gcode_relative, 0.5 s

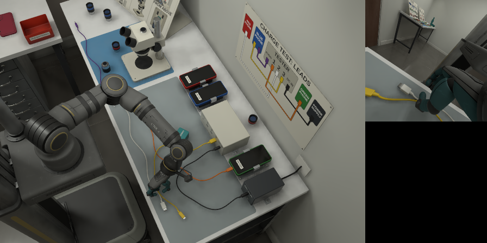R 318 -229 45, -5 -25 -97, -100 6 3, 10, tips 15 23 90, 15 56 91, 5 37 62. Base. Camera 215 -637 1300, 22 45 -87, 90 -43 0

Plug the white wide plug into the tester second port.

G91 G1 X-2.1 Y-16.0 Z-27.8 A0.4 B-0.2 C1.1 S11.9
M100 (thumb) 0.4 -0.9 0.0
